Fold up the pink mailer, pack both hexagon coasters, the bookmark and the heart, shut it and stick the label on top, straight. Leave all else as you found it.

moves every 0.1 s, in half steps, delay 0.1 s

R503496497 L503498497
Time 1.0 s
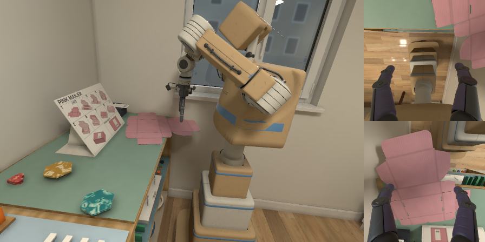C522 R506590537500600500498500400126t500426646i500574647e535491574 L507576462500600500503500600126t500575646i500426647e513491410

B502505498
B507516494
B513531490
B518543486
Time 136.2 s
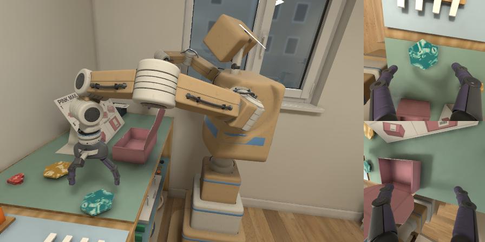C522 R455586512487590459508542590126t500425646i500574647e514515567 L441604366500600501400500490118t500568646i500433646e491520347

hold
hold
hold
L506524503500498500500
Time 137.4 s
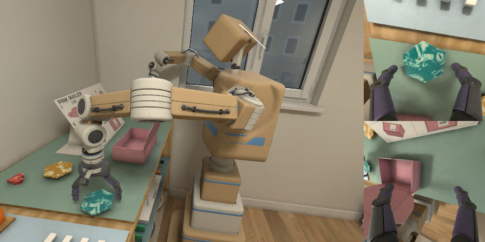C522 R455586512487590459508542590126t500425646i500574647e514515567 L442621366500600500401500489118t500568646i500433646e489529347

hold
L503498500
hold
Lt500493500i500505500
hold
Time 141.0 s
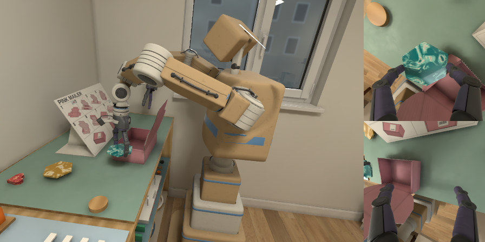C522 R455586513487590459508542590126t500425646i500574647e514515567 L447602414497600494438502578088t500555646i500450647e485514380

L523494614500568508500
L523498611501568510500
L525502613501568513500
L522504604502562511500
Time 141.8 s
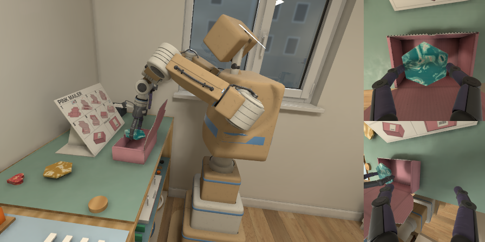C522 R455586513487590459508542590126t500425646i500574647e514515567 L453602453483598501512501599088t500555646i500450647e490513406

hold
hold
hold
L503498494
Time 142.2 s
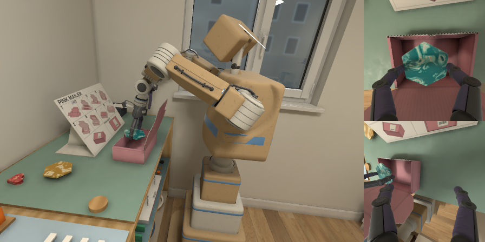C522 R455586513487590459508542590126t500425646i500574647e514515567 L452602453483598502512501599088t500555646i500450647e490513406

hold
hold
hold
L500530494
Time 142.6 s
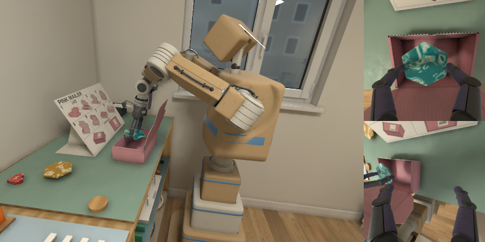C522 R455586513487590459508542590126t500425646i500574647e514515567 L452602452483598502512500599088t500555646i500450647e490513405

L499564493
L499582493
L502578496
L504558496e487550504
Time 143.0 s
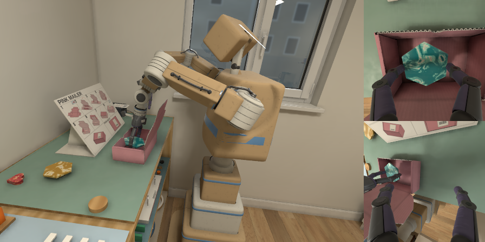C522 R455586513487590459508542590126t500425646i500574647e514515567 L452615452483599501512501599088t500555646i500450647e487519406

L503540497
L502530496
L503524497
L503514497
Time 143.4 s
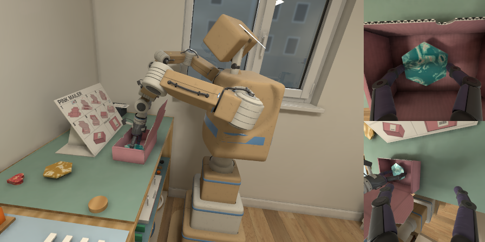C522 R455586513487590459508542590126t500425646i500574647e514515567 L452624451483599501512501599088t500555646i500450647e485527407

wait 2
Lt500488500i500518499
Lt500496500i500506500
Lt500501500i500499500
Lt500503500i500497500
Lt500505500i500495500
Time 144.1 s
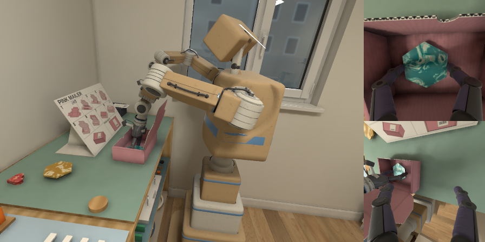C522 R455586513487590459508542590126t500425646i500574647e514515567 L452625451483598501512501599090t500556646i500450646e485529407

Lt500512500i500485500
Lt500508500i500483500
L501498499t500503500i500491500
Li500499500
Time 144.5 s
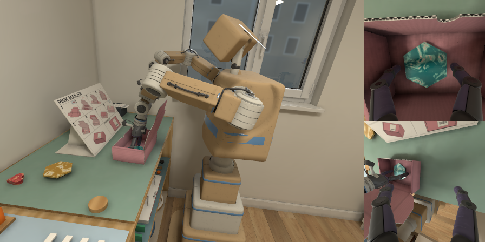C522 R455586513487590459508542590126t500425646i500574647e514515567 L452625451483598501512501599109t500565646i500440647e485529407

hold
L503498497
hold
hold
hold
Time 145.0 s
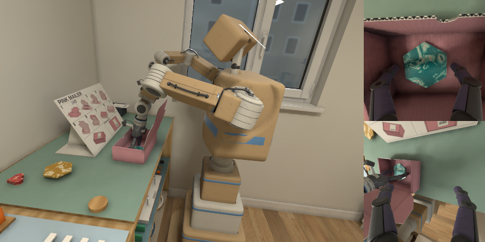C522 R455586513487590459508542590126t500425646i500574647e514515567 L452625451483598502512500599113t500565646i500435647e485529407

L503494497
L503476497t500497501i500504501
L503456497t500493501i500510502
L503432497t500500499i500500499
L503414497t500502499i500497499
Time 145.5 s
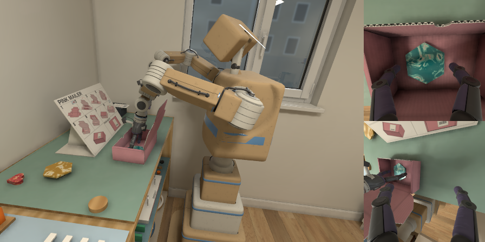C522 R455586513487590459508542590126t500425646i500574647e514515567 L452621452482598502512500599107t500562647i500439648e485526406

L501402499
L503406497
L503438497
L503474497
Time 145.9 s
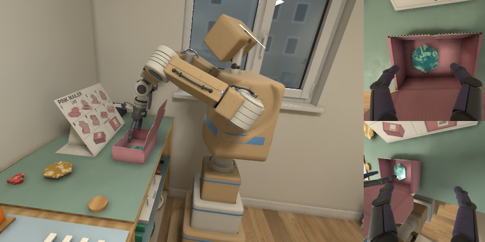C522 R455586513487590459508542590126t500425646i500574647e514515567 L452603451482598502512500599111t500564646i500436647e488515404

hold
hold
hold
R534474493508516488500 Lt500503500i500497500
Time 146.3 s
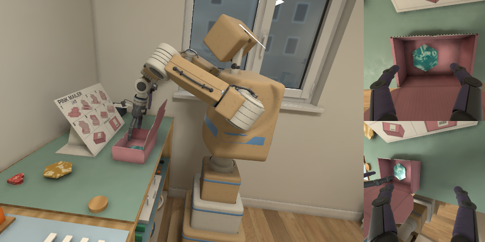C522 R455586513487590459508542590126t500425646i500574647e514515567 L452600452483598502512500599111t500564646i500436647e489513404

R564452487515534478500
R580440484520542474500
R582440483520544474500
R583442484519546477500e521438470
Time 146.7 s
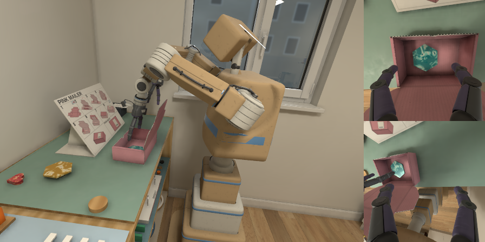C522 R467577511492595470533531589126t500425646i500574647e517509566 L452600451483598502512500599118t500567646i500433647e489513404

R581444485521546478500e531426463
R583444487521546481500e537424458
R586442484521548481500e539430456
R586444484521550484500e542438457
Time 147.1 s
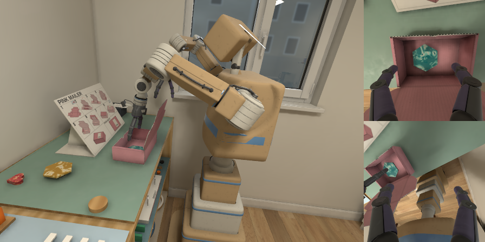C522 R483566509497599486563513577126t500425646i500574647e523495560 L452600451483598501512501599118t500567646i500433647e489513405

R580450487519546485500e540446458
R551468491513530491500
R523486495
R506496497
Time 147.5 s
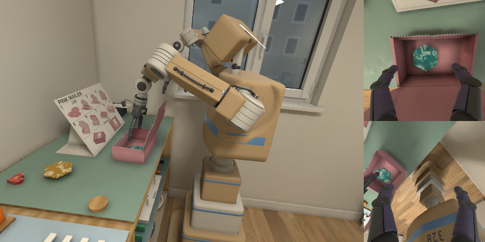C522 R496559508501600497581501558126t500425646i500574647e532485553 L452600451483598502512501599118t500567646i500433647e489513405

hold
hold
B499500495
B498501485
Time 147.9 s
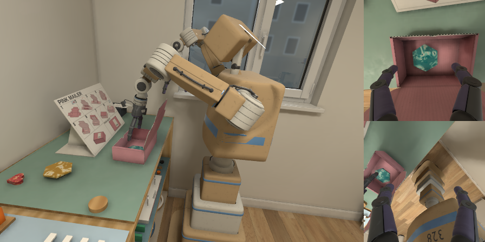C522 R496559508502600497581500558126t500425646i500574647e532484553 L452600452483598502512501599118t500567646i500433647e489513405

B497502473
B497503463
B496504452
B494505442
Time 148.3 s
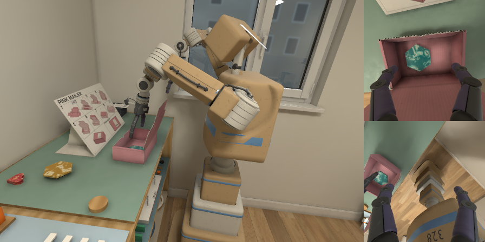C522 R503558513502600497586500551126t500425646i500574647e540484554 L454600460483598503520500598118t500567646i500433647e487513409

B493506435
B493506427
B493506422
B492507417
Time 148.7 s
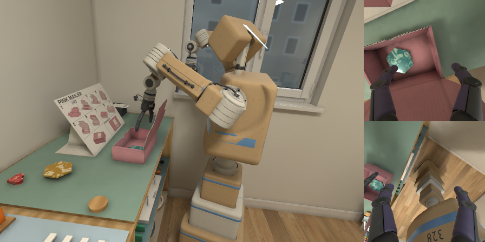C522 R518558520501600496594500534126t500425646i500574647e561484554 L460600478484598506538500592118t500567646i500433647e483513421

B491507416
B491507415
B492507417
B492507419
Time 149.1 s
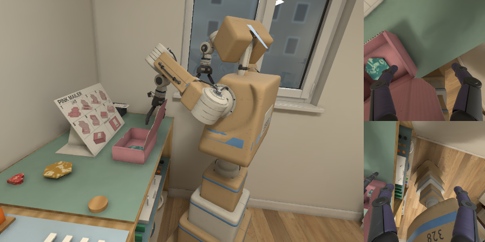C522 R539558526500600496599500511126t500425646i500574647e589484549 L473600499486598510559501581118t500567646i500433647e482513438

B493506425
B493505430
B494505436
B494505445
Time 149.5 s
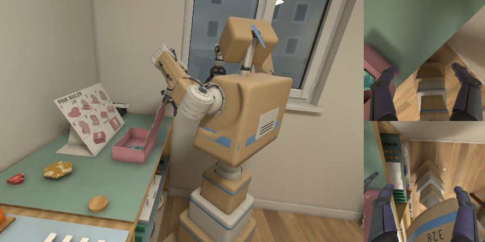C522 R556558527500600496600500492126t500425646i500574647e612484539 L486600513488598512573501568118t500567646i500433647e484513453

B495504454
B497503466
B498502477
B499501488
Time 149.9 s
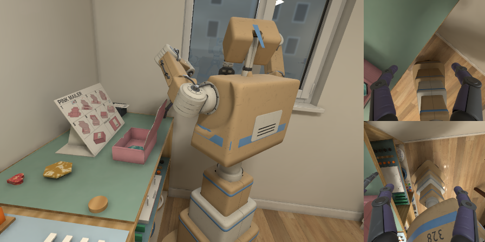C522 R569558526499600496597500478126t500425646i500574647e625484530 L497600521490598514582501557118t500567646i500433647e486513462

hold
hold
hold
L462490473501496499500
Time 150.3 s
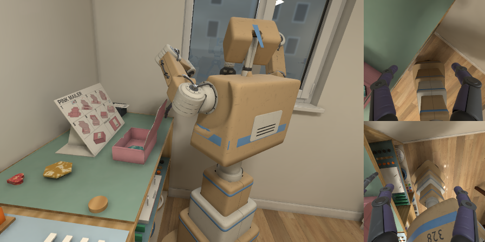C522 R570559526499600496597500476126t500425646i500574647e627484528 L498600522490598514583501556118t500567646i500433647e487513464

L423484448503492494500
L401480430503490492500
L403482426503492489500
L413484425506492486500
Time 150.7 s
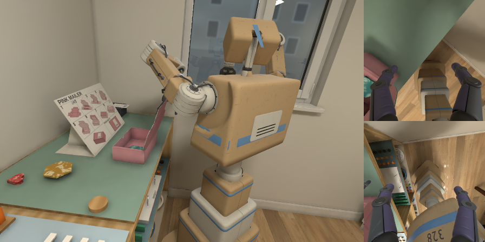C522 R570558525499600496597500476126t500425646i500574647e627484528 L484598512493598516580496560118t500567646i500433647e473510455

L416486420508492485500
L418490415509492483500
L419494411512492484500
L421498410515490484500
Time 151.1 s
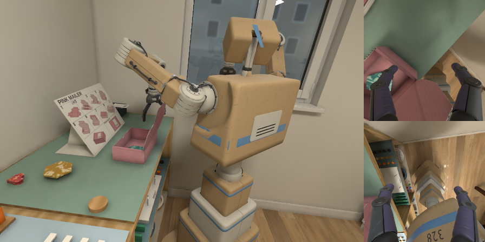C522 R570558526499600496597500476126t500425646i500574647e627484528 L467596496502597523575483564118t500567646i500433647e453510433

L425500412515488487500e449530367
L425502409515486489500e465532367
L429502410513484494500
L430504412509482498500
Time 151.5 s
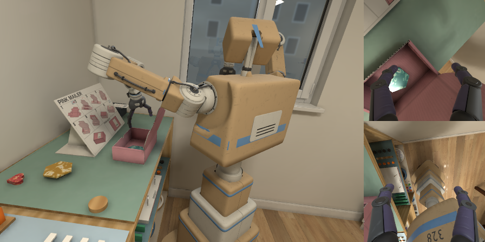C522 R570558525499600496597500476126t500425646i500574647e627484528 L453596480508594533569471566118t500567646i500433647e442517404

L431508409508480500500
L430506412506480503500
L432506410503480506500
L433504409498478507500
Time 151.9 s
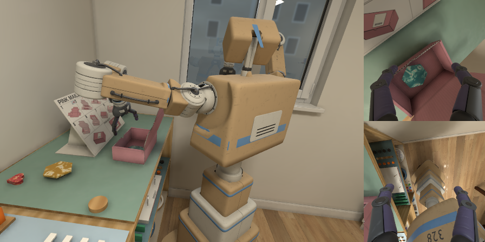C522 R570558525499600496597500476126t500425646i500574647e627484528 L437598460503591541558465574118t500567646i500433647e442527380

L435504411495478510500
L435500411494476511500
L435500413492476512500
L449498430491482511500
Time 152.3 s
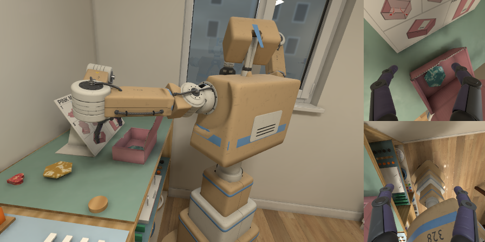C522 R570558525499600496597500476126t500425646i500574647e627485528 L423599441491592539548469582118t500567646i500433647e446537366

L461498449491486508500
L469496460493488507500
L473496465493490507500
L471498459493488507500
